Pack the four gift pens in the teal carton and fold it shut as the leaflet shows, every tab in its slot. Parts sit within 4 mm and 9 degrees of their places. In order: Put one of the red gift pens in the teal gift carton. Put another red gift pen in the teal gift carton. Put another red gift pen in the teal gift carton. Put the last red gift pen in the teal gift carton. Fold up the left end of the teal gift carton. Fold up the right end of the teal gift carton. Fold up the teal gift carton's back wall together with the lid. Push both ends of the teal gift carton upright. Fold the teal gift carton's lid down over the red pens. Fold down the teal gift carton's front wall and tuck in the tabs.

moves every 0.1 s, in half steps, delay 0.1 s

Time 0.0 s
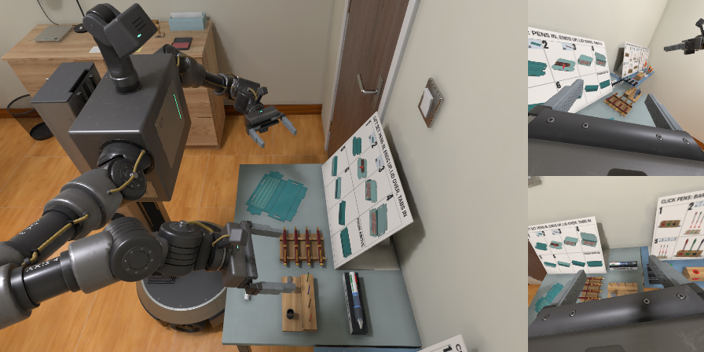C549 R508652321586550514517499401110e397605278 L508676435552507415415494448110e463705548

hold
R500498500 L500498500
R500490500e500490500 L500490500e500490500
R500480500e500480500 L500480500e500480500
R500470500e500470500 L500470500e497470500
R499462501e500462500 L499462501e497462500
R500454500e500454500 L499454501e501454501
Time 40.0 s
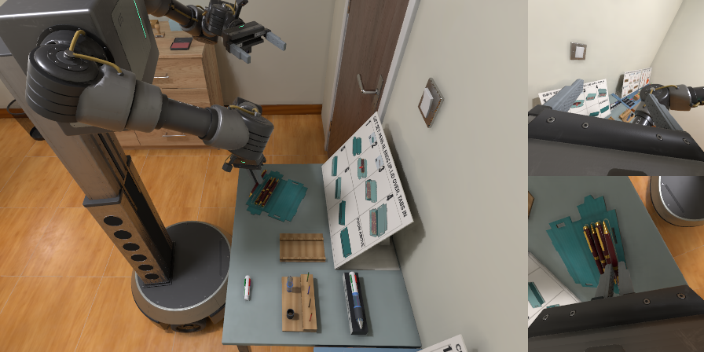C549 R489727434530595487415532542010e488632392 L500611448562507422422494438110e442641555

R507526496504500499500
R504514499
R501506499501500499504
hold
R500502500500500500500
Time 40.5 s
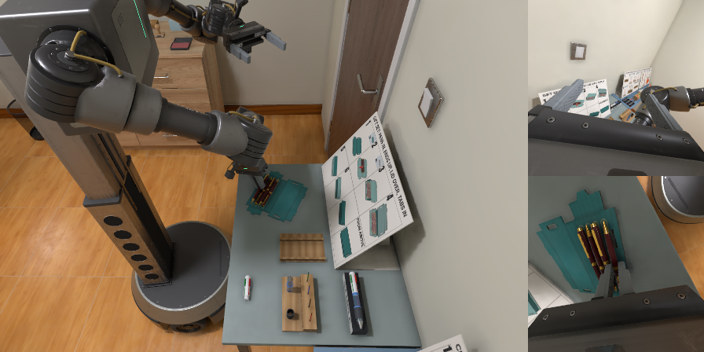C549 R491732433531594489416533542012e487635389 L500611448562507422422494438110e442641555

hold
R500500500
hold
hold
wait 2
R496482501
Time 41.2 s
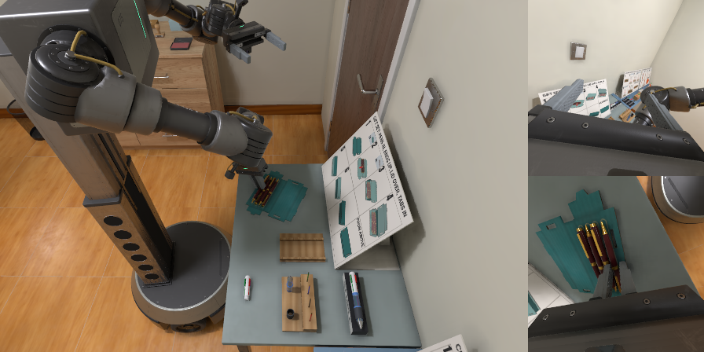C549 R491732433531595489415532542014e487635389 L500611448562507422422494438110e442641555

R491462503500500500512
R494446503506500503500e523470492
R499444501513498505531e537452478
R509466495520496509500e541458444
R514492492528496512521e533476413
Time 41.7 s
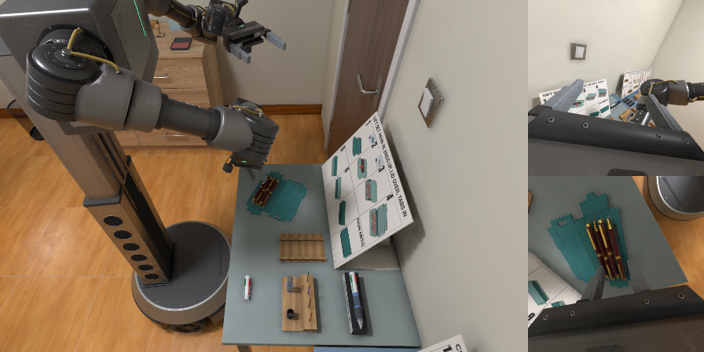C549 R490721433529596495414528543047e491629387 L500611449562507422422494438110e441641555

R520508489532496513500
R521508491535496514500
R521506493532496513500
R520504495529494511500
R514502497524496508500
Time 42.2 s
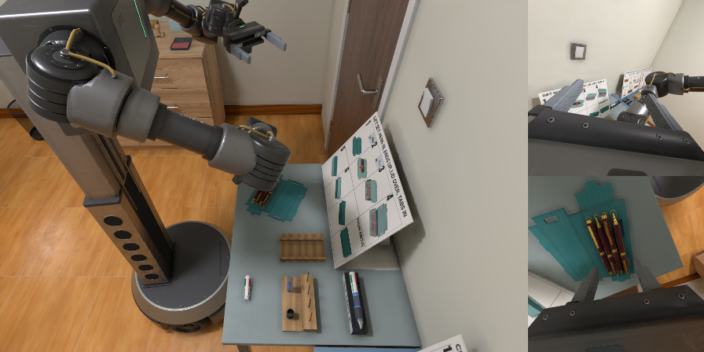C549 R495722431518596520411507545061e496626365 L500611448562507422422494438110e441641555

R510502496517498506504
hold
R504502499504498502500
R501500501503500500497
hold
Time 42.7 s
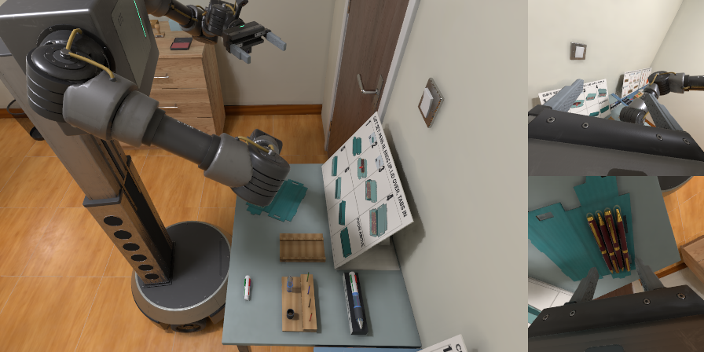C549 R497723431514594530410500544065e495626355 L500611448562507422422494438110e441641555

hold
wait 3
L500502500
L506510500498498507500
L516524499497496517500
L527544496495494527500
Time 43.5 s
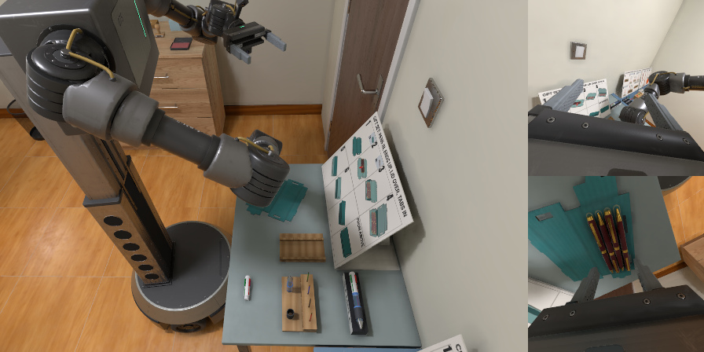C549 R496723431515594531410499544062e495626354 L501612448562508422422493438110e441641555

L538566497493490539500e512506486
L542586498490486551500e513510479
L547602500489480561500
L547620502487474568500
R500500500 L545632507488468572500
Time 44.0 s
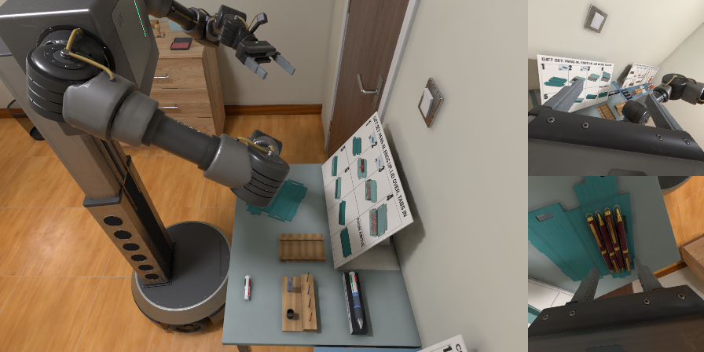C549 R496723431515594531410499544062e495626354 L510629448563525427437462432110e444642551

L539642509488464575500
L532648513490458576500
L522650520491452575500
L514650526496448573500e528504465
L505642531497444566500e529500467
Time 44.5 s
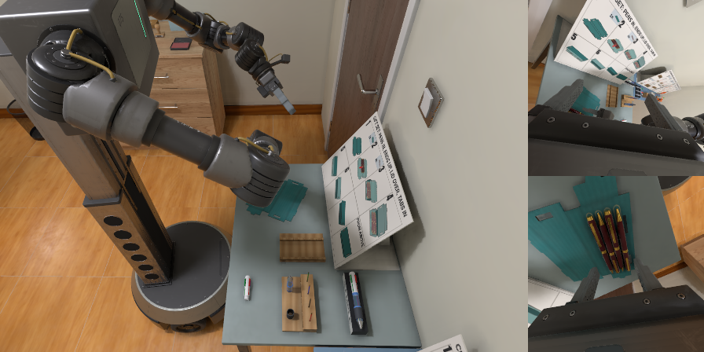C549 R497723431515594531410500544062e495626354 L519664450558558443496432427110e449645544

L496630537500444561500e528498468
L489618538503444552500e523502469
L488602539505448545500e523500469
L485590539506452538500e520500472
L485572536508458531500e518500475
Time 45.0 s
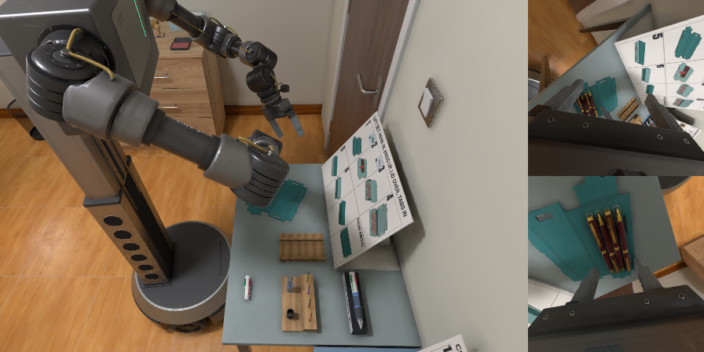C549 R496723431515594531410500544062e495626354 L518696459544584467560446441110e455645536

L487556532508464523500e515500478
L490540524507472516500e512500483
L493524515504482510500e509500489
L494512508503490506500e504498493
L497504503
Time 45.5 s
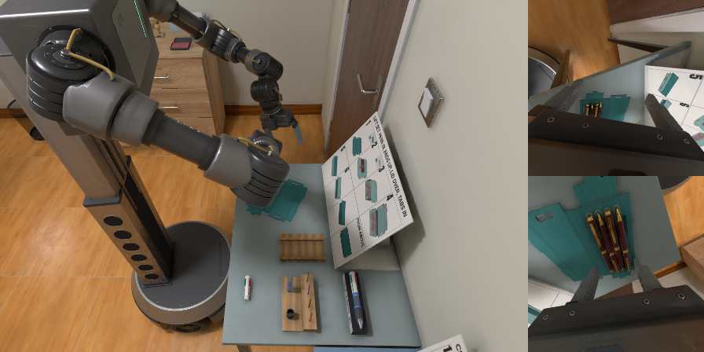C549 R496723431515594531410499544062e495626354 L515709466534592482583462459110e458645532

hold
hold
hold
R500510500 L495520486500500500460
R500520500 L488542473500500500460
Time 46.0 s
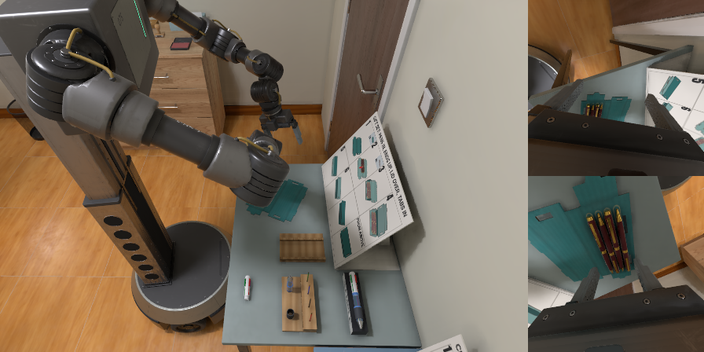C549 R496723431515594531410500544062e495626354 L515710466534593484584462460110e458645531

R499522499 L480566459500502500460
R499516499 L478574454
R499512499 L482568464501500499460
L491550479501500499460
L496528493499500499460
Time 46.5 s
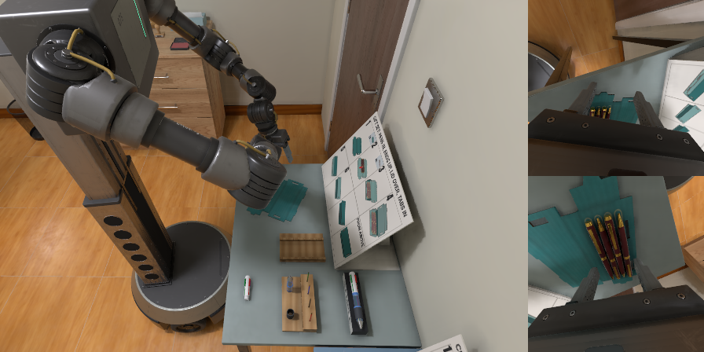C549 R496727431514594531410499544062e493629355 L511725457533593484583463459059e455651525

R501500501 L497514497499500499460
L500504500500500500463
L499502499500500500500
hold
hold
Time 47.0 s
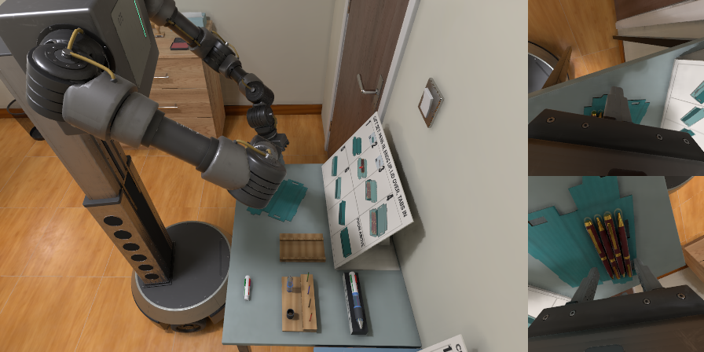C549 R497727431514594531410499544062e493629355 L511728457534593484583463459000e454652524

hold
hold
R500512500 L499514496
R499524499 L496526490
R497528497e494512508 L495528489
R499522499 L496520493
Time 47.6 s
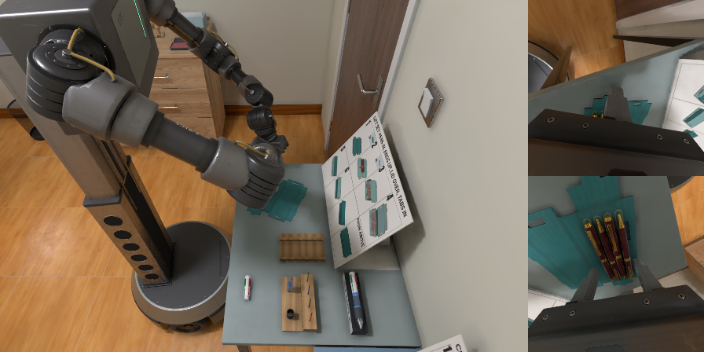C549 R497730431515594531410499544062e493630356 L510731456534593484583463459000e454652523

R500518500 L497512497
R500514500 L497504500
R499510499 L497502497
L496502493
L496502490
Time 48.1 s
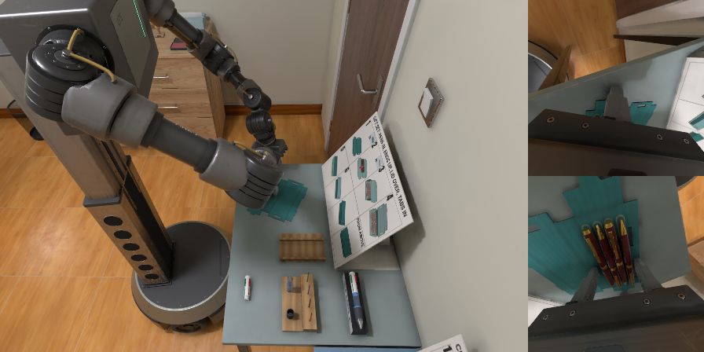C549 R497733431515594531410500544062e492631357 L509733455534593484583462459000e453653521

L496502490
hold
L497502491
L497500491491502505500
L497496491483502508500
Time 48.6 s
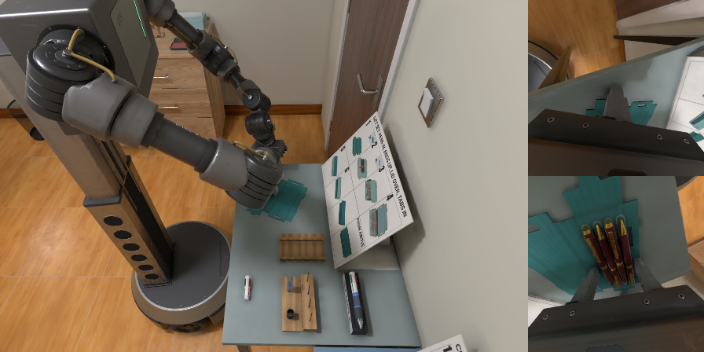C549 R497733431515594531410500544062e492631356 L509733454534593484583462459000e453653521

L496494490477502511500
L496492490477500511500
L497492491479500509500
L497492491481500509500
L497490491483502508500
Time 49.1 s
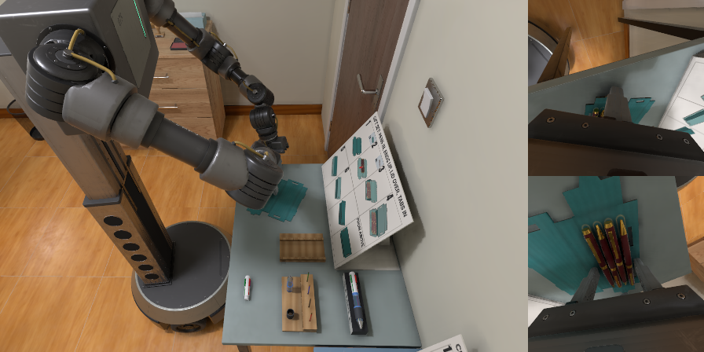C549 R496733431515594531410500544062e492631356 L509732454527591469586463465000e452653524

L496490490487502507500
L495488486491500503500
L493486481
L491486479
L489490474497502503500
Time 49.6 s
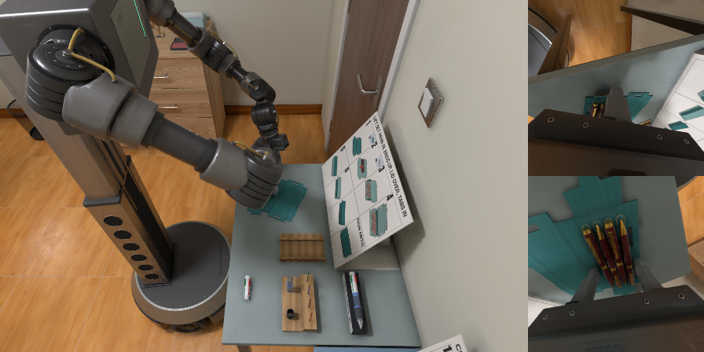C549 R496733430515594531410500544062e492631356 L508729452524590463587463468000e452653525

L488496473
L488502473
L488506473
L489512474
hold
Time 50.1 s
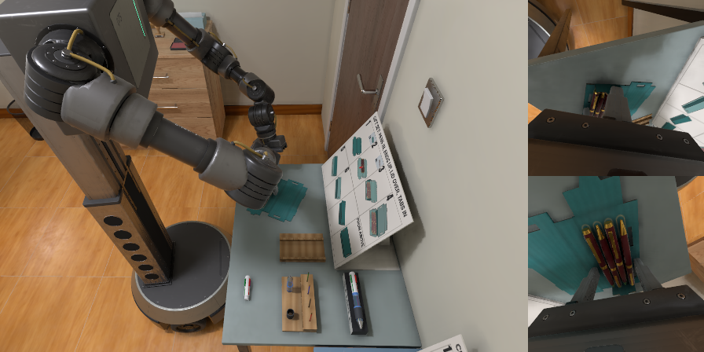C549 R496733430515594531410500544062e492631356 L506727447523589462587464468000e452653524

hold
L507508510
L511506520
L515506530506498497500
L518510533509500497500
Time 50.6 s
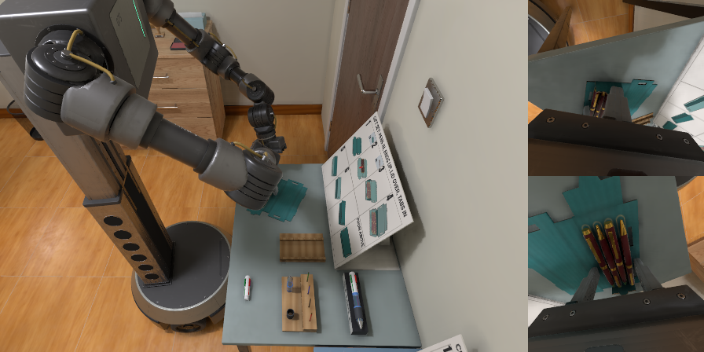C549 R496733430515594531410500544062e492631356 L506727447523589461587464468000e452654523

L516512531509500497500
R500510500 L515510527509500497500
L510504516
L505500509
hold
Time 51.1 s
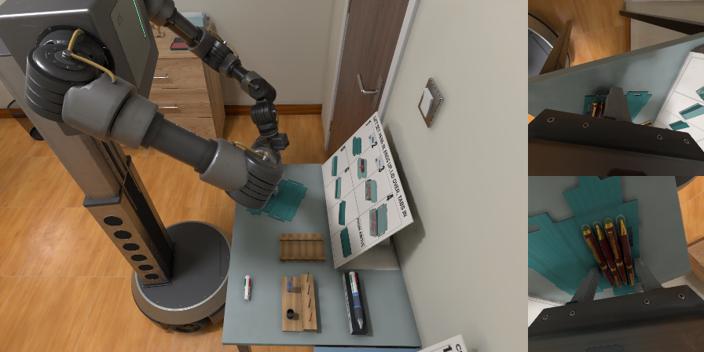C549 R496733430515594531410500544062e492631356 L509728453525591466587464466000e453652525

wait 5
L503502500
hold
hold
L501502501
hold
R500506500 L500498500
R500488500 L499480499
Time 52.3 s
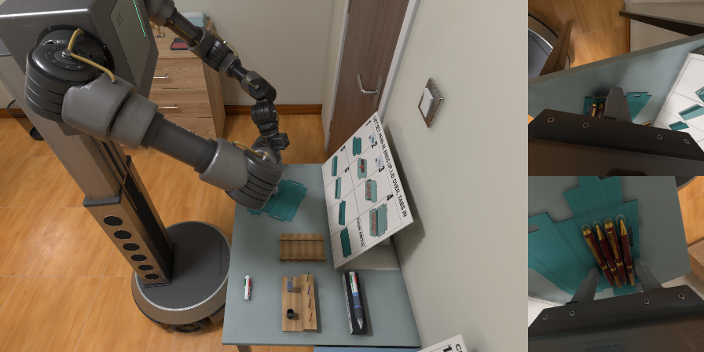C549 R496733430515594531410500544062e492631357 L509728453525591467587464466000e453652525

R497468494497500500486 L496464490500502503521
R488454473489502494500 L482466461501504516500
R474460447478502491470e516474496 L465484431502508528540
R466474427469504488500e513482510 L455494413503510535540
R465488417465504486475e505496523 L453500410505510537540
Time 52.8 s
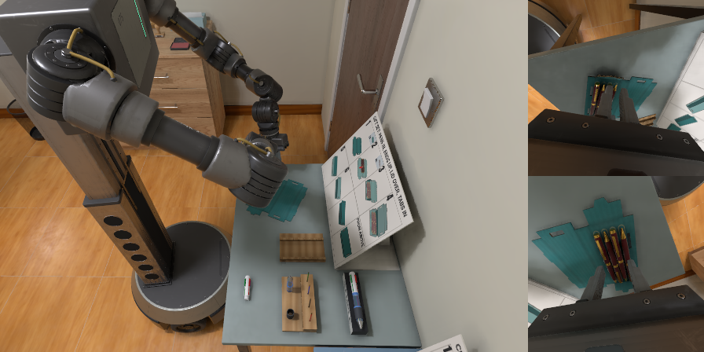C549 R493725424519596521411508545034e494627354 L504723445513593466589475463020e457651520

R464494416464506485500e498508532 L455502413505510537532
R465496417464506485482e493516545 L458506424504508533520
R465500420464504485500e492520558 L470514448502506523500
R469506430466504488500e494514572 L484524474501504513500
R478516454476504490500e492514561 L495522491
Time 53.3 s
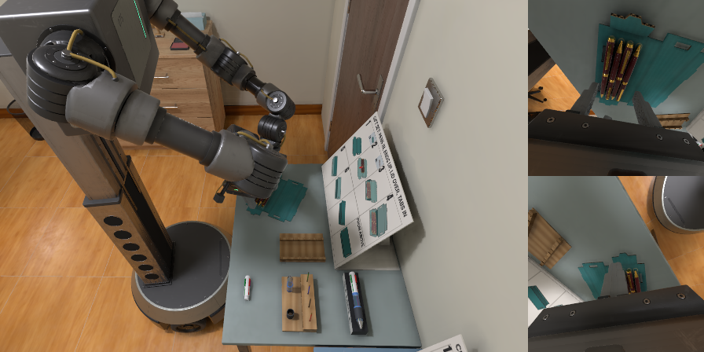C549 R484724404530595492415531543000e494629362 L495725427487594469590499456062e467647496

R492526480486502494500 L499512499
R499524493 L500504500
R500514497
hold
hold
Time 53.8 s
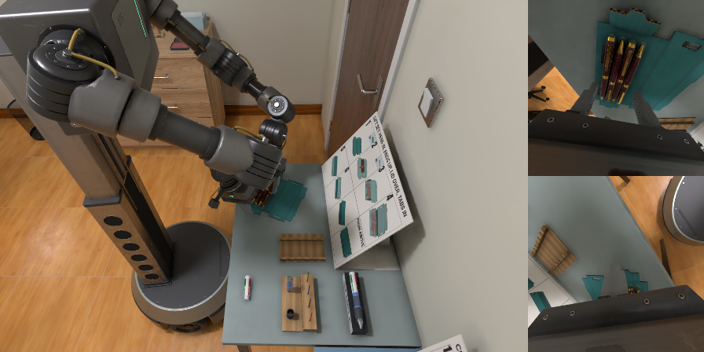C549 R483728399533593484417537541000e492632369 L495727426485594469590500456062e467646492

hold
hold
hold
R500502500
hold
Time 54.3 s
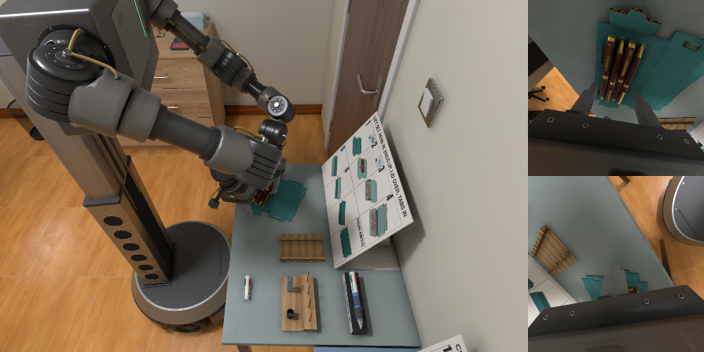C549 R483728399533593484417537541000e492632369 L495727426485594469590500456062e467646492

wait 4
L499500499
hold
hold
hold
R501514504 L500512500
R504526507 L499524499
R504528510 L497528500
